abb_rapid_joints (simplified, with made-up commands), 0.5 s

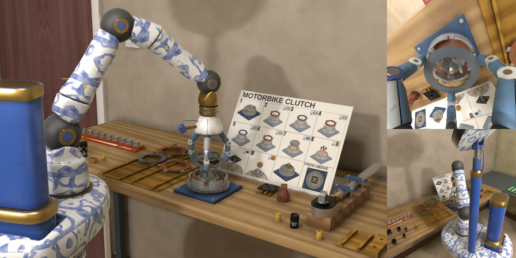R joints 44 25 -11 105 6 50 -66, 337 -369 101, 1 0 -100, 99 14 1, 103, tips 0 -59 147, 52 30 147, -52 29 147. Torso joints 537. Base. Camera -1280 -765 693, 92 25 -28, 26 -96 0
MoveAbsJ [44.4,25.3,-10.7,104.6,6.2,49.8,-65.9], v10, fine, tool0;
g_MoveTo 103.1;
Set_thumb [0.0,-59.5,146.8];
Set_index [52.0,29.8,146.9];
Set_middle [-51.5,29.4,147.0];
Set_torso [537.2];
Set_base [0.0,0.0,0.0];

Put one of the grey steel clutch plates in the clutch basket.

MoveAbsJ [44.9,29.3,-10.1,106.5,6.8,43.9,-66.5], v100, fine, tool0;
g_MoveTo 88.3;
Set_thumb [0.0,-55.1,146.8];
Set_index [45.4,26.4,147.4];
Set_middle [-46.5,25.4,147.0];
